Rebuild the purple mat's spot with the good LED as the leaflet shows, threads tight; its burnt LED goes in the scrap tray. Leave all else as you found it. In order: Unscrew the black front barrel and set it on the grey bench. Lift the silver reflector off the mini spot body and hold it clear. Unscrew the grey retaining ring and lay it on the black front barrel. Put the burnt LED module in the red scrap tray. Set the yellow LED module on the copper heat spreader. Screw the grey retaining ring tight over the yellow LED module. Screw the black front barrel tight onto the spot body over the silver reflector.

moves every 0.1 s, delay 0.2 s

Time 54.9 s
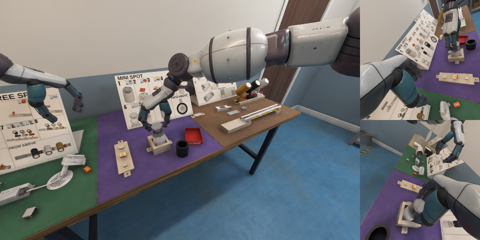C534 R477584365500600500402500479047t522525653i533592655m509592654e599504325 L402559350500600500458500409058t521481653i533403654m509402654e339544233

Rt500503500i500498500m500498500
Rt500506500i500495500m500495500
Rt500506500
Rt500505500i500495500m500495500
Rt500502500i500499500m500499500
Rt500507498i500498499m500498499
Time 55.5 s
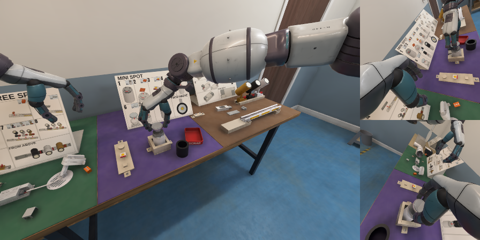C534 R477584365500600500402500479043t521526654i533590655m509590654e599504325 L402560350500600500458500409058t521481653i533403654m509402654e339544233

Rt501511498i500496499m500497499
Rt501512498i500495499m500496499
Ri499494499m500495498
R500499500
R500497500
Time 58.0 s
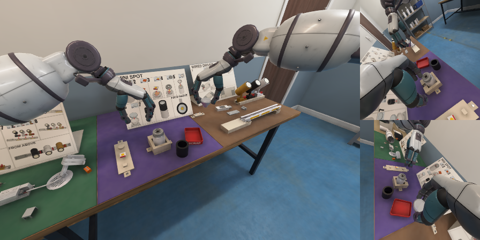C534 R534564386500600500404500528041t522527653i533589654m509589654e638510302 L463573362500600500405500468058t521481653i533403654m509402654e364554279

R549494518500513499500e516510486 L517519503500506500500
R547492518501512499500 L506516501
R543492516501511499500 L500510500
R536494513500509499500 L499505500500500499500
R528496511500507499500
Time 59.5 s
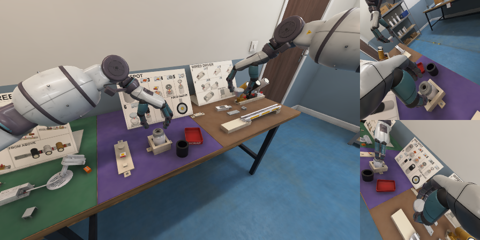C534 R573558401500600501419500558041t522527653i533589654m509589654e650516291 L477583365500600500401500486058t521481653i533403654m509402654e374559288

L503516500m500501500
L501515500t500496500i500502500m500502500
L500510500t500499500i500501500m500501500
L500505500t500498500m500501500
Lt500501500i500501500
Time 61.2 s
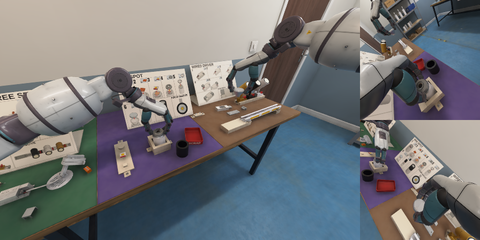C534 R573558401500600500419500558041t522527653i533589654m509589654e650516291 L479591365500600499405500470038t519472653i534413654m509413654e373563286

L500500500501458500500t510469491e493500493
L500500501501457500500t510468491m499517494
L500500500501456500500t509469491m499516494
L500500500501454501500t506470492i498514497m499515495
L501500500500452501500t505471492i498513497m499514495e520496520
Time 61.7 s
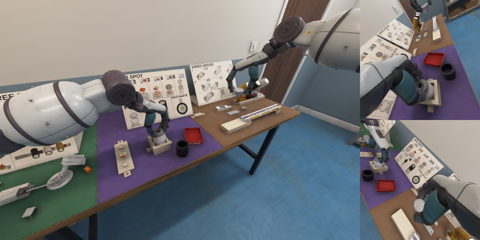C534 R573558401500600500419500558041t522527653i533589654m509589654e650516291 L479591365501600500446500416037t521472653i534414654m509414654e369561282

L501500500500450501500t504472492m499513495
L501500500500448502500t505473493e536496532
L501500500500453502500
L502500500500462503500
L501500500499468502500e532499522
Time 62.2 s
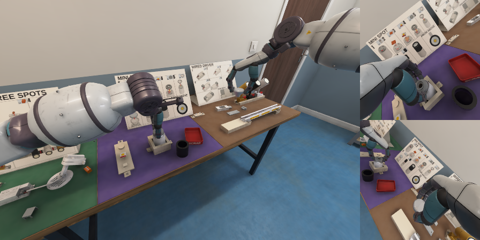C534 R573558401500600501419500558041t522527653i533589654m509589654e650516291 L479591365502600500531500405037t522472653i534413655m508414654e379560292

L502500500499470502500e527474521
L502500500499469502500e523445520
L501500500499468502500e522431517
L501499500499467501500e526433514
L501499501499460501500e536435514
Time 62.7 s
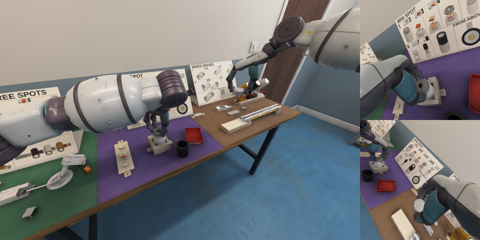C534 R573558401500600501419500558041t522527653i533589654m509589654e650516291 L479591365501600501578500438037t521472653i534413655m508414654e393551303

L500499501499452501500e542441513
Re500501500 L501499500498449501500t505472493e542454511
L501499500498452500500e538464508
L500499501498465500500e526472503
L500498501499481500500e517483502
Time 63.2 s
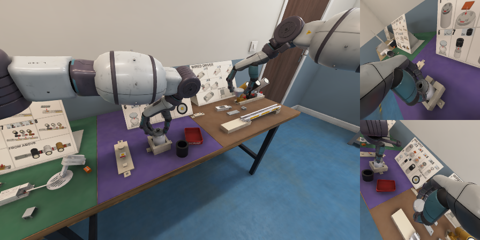C534 R573558401500600500419500558041t522527653i533589654m509589654e650516291 L479592365500600501599500511037t522471653i534413655m508414654e409521309

L500499500499493500500
hold
hold
L501500499499501500500t503477494i498512497m500511497e503493499
L501500499499502500500t501490498i499505499m500505499e505487498
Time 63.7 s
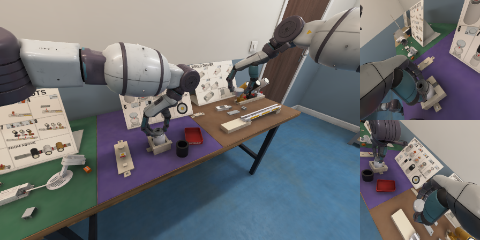C534 R573558401500600501419500558041t522527653i533589654m509589654e650516291 L479591365500600501594500535037t522472653i534413655m508414654e417513310

L500499500500502500500t500501500i500499500m500499500
L500499500500504500500
L500500500500513500500
L500500500500524500500t500500499i500499500m500499500
L500499499500538500500t500502500i500498500m500498500e483488490
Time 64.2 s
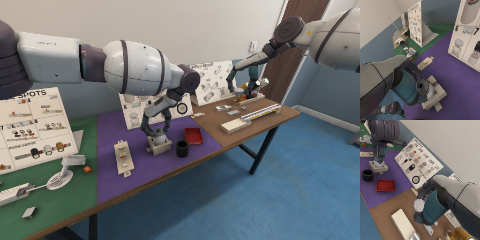C534 R573558401500600500419500558041t522527653i533589654m509589654e650516291 L479591365500600500595500530041t522474653i534411655m508413654e418510310

L500499499500548499500t500506500i500494500m500493500e475484485
L500500499501553499500i500494500m500492500
L500500499501554499500t500503500i500497500m501494500e461489478
L500500499501554499500m501499500
L500499499500554499500e450498471
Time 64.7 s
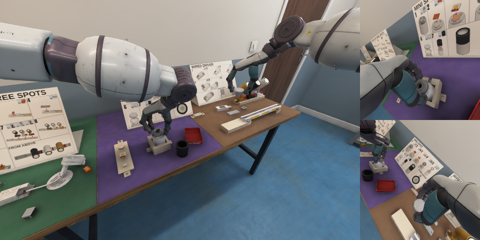C534 R573558401500600501419500558041t522527653i533589654m509589654e650516291 L479591365499600500584500447054t522479653i534405655m508404655e404504302

L499500499500554498500e448506469
L499500500500554498500e449510468
L499500500501551498500
L499500500501547498500e461515473
L499501500500542497500
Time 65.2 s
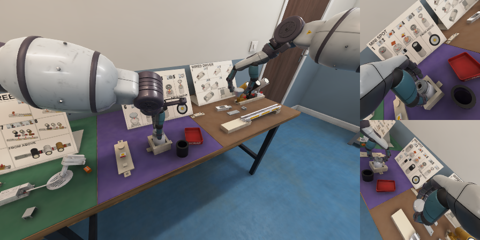C534 R573558401500600501419500558041t522527653i533589654m509589654e650516291 L479591365498600500505500400053t522479653i534405655m509405655e381506288

L499500501500537497500e478511483
L499500501499534498500
L500499500499532498500
L500500500499531498500
L500501501499531498500
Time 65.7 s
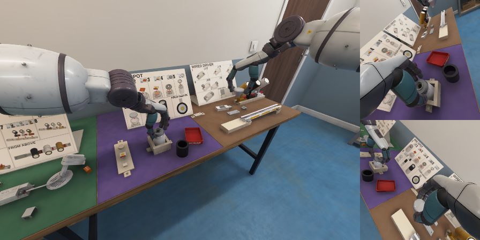C534 R573558401500600501419500558041t522527653i533589654m509589654e650516291 L479591364498600500446499416053t522479653i534405655m509405655e371510281

Re500500500 L500500501499531498500e493544505
L499501501499532499500
L499502500499534499500
L501500501499535499500
L501500500499525499500
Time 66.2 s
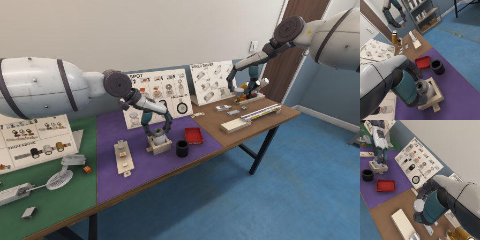C534 R573558401500600501419500558041t522527653i533589654m509589654e650516291 L479591364500600501407500464053t522479653i534405655m509405655e369529283

hold
L500500499498502500500
L500499499499500500500
L500500500t500499500i500502500m500501500
L500500501500499500500t500495500i500506500m500505500
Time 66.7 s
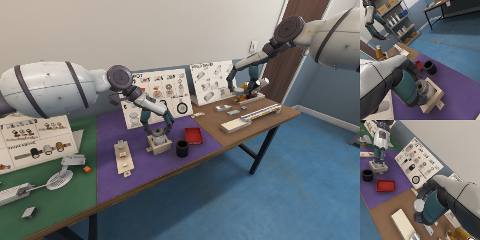C534 R573558401500600501419500558041t522527653i533589654m509589654e650516291 L479591364500600500401500486053t522479653i534405655m509405655e371534286

L500501501500498500500t500492500m500508500
L500500500500498500500t499495500i500506500m500505500
L500500499500498500500t499501500i500506500m500505500
L501500500500497500500t500497499i500503499m500502499
L501500500500497500500t501489498i499505498m500505498
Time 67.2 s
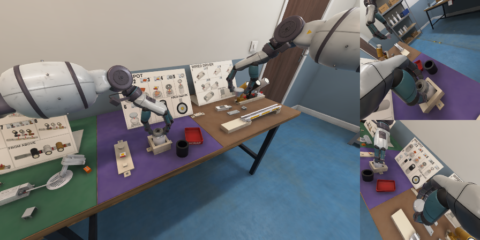C534 R573558401500600501419500558041t522527653i533589654m509589654e650516291 L479591365500600500401500483042t522474653i534412655m509411655e371534286

L500500500500489500500t502481496i499506498m499507497
L500499500500479500500t502481497i499507499e492483490
L500499500500472500500i499508499m499508498
L500499499500469500500e493471489
L500499500501468500500i499509498
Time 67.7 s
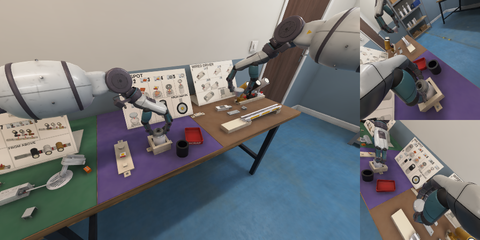C534 R573558401500600500419500558041t522527653i533589654m509589654e650516291 L479591365500600500407500462038t522472653i534413654m509413654e369531284

L500499500501468500500t502483496
L500500500501468500500e500492498
L501499500501468500500e501507503
L500500500501466501500
L500500500500463501500
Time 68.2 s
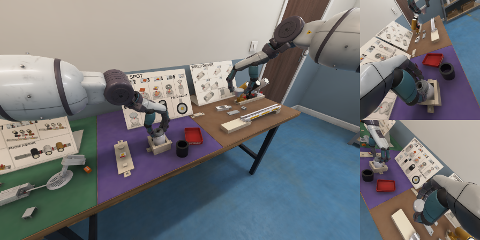C534 R573558401500600501419500558041t522527653i533589654m509589654e650516291 L479591365501600499442500418038t521472653i534414655m508413654e367520280

L501499500500459501500
L501499500500454501500e529488524
L501499500500450502500
L501499500500447503500e546488534
L501499500500446503500
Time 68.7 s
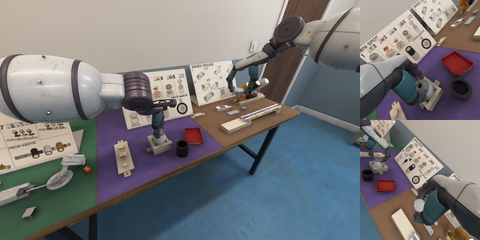C534 R573558401500600501419500558041t522527653i533589654m509589654e650516291 L479591365502600500512499401038t521472653i534414655m508413654e375520287

L501499500500446503500e552491532
L502499499499446502500e558472526
L501498499499446502500e562457519
L501497500499446502500e561461515
L501497500498447502500e549483514
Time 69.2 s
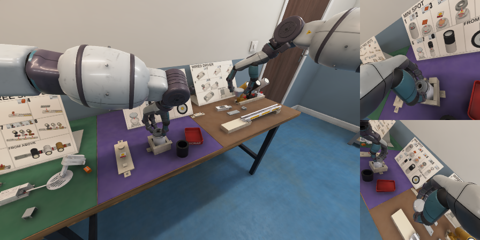C534 R573558401500600500419500558041t522527653i533589654m509589654e650516291 L479591364502600501588499453038t521472653i534414655m508413654e399513302

L501497500498450502500e542489511
L500499500498462501500e528494507
L501497500499479501500
L501498499499492500500
L500500499499498500500
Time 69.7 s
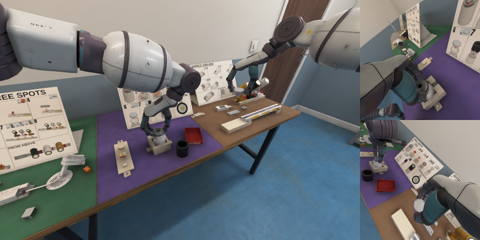C534 R573558401500600500419500558041t522527653i533589654m509589654e650516291 L479591365500600501595500532038t521472653i534414655m508413654e421501307

Lt502489498i499506499m500506499
L500500500
hold
hold
hold
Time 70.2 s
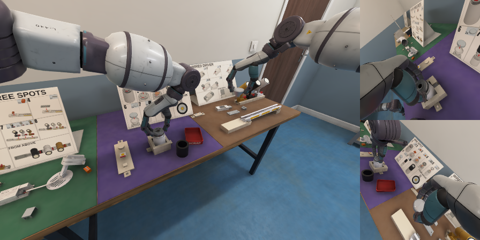C534 R573558401500600500419500558041t522527653i533589654m509589654e650516291 L479590365500600500594500535039t522472653i534413655m509413655e422502308

L500498500t500490498i499506499m501505498
L500496501t500492499i499505499m501504499
L500493501t500493499
L500489500500501500500i499504499m500503499
L504482498500507500500t500493499
L510478495500516500500i499503499e501482493
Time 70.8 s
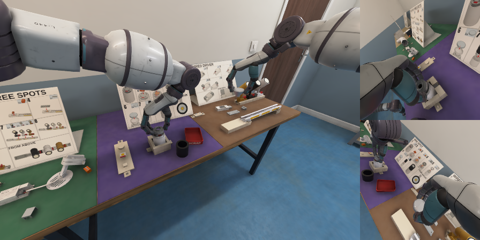C534 R573558401500600500419500558041t522527653i533589654m509589654e650516291 L479588365500600500594500535039t522473653i534413655m510413655e422501308

L518484492500530500500e500481492
L525493490500541500500e497484492
L528500489500546500500t501491499e494487492
L528500489500547499500t501491498i500504499m500504498e489489491
Rt500510498 L527501489500547499500e484491490
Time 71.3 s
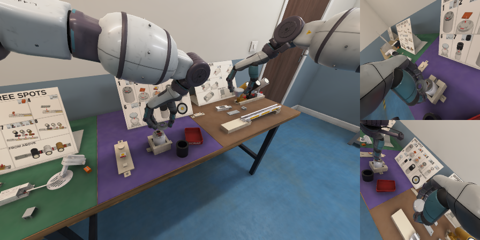C534 R573558401500600500419500558041t522527653i533589654m509589654e650516291 L487581362499600500599501488040t522473653i533413654m509413655e421493304

L527500489500547499500e481494490
L528504488500547499500m500504499e478498491
L526510489500545499500e477506494
L519521492501533498500e482515500
L511530495500519498500e489519505
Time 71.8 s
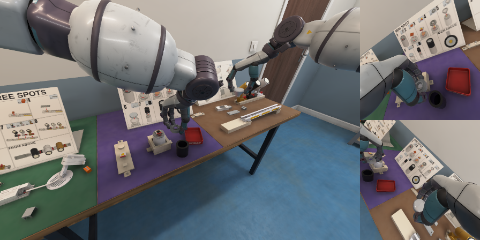C534 R573558401500600501419500558041t521527653i533589654m509589654e650516291 L500582356499600500564501423039t522473653i534413654m509413654e415490300

L505529498500508498500e495517506
L501522500e498513505
L500512500e499508503
L500505500e500502501
L500502499e499500500
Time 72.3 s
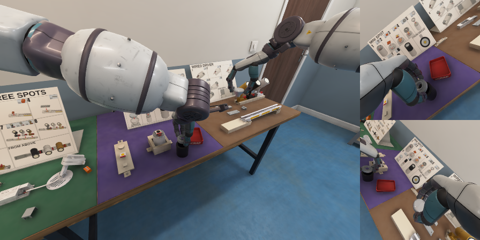C534 R573558401500600500419500558041t521527653i533589654m509589654e650516291 L506594354500600500534500406039t522473653i534413654m509413654e411497302

hold
L500501500
hold
hold
hold
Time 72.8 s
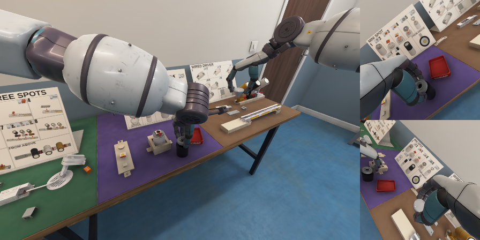C534 R573558401500600501419500558041t521527653i533589654m509589654e650516291 L506595354500600500535500406039t522473653i534413654m509413654e411498302

L499502500
L499504501
L499506501
L500507500
L500506500
L500504500
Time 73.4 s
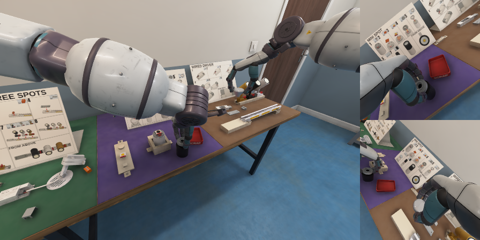C534 R573558401500600501419500558041t521527653i533589654m509589654e650516291 L506597354500600500535500406039t522473653i534413654m509413654e411499303

hold
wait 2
Lt500496500i500502500m500502500
Lt500499500i500500501m500500501
Lt500501500i500499500m500499500
hold
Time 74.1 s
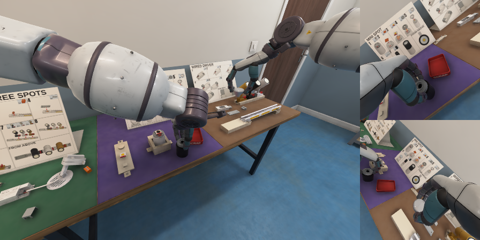C534 R573558401500600501419500558041t521527653i533589654m509589654e650516291 L506598354500600501535501406039t522473653i534413654m509413654e411500303

Lt500501500i500499500m500498500
Li500498500m500498500
Lt500502500i500497500m500496501
Lt500503500m500495501
Lt500502500m500495501
